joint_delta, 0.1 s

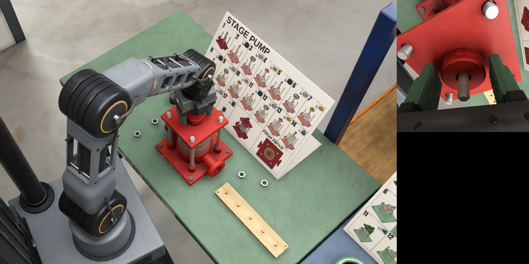R joints -23 7 120 1 53 116, 398 147 205, 0 1 -100, 100 -6 0, 62. Torso joints 498. Base. Camera 45 -479 1254, 27 46 -85, 88 -48 2

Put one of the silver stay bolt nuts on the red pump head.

R518470474500552438467 B500500500
